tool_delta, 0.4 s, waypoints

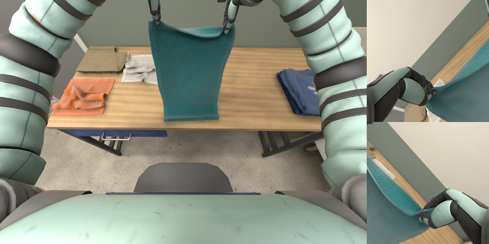R 138 209 441, -1 99 13, 0 -12 99, 1, tips 14 31 104, 17 45 104, 5 45 104. L -82 191 442, 0 99 13, 0 13 -99, 0, tips 17 -38 102, 19 -46 105, 7 -43 104. Base. Head 0 57. Camera 1382, 0 89 46, 100 0 0

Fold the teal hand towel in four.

R500526542497499500499t504538476i499477487m499489494 L499474542503500500500t502471481i497525485m498510495 B500500500 E499500
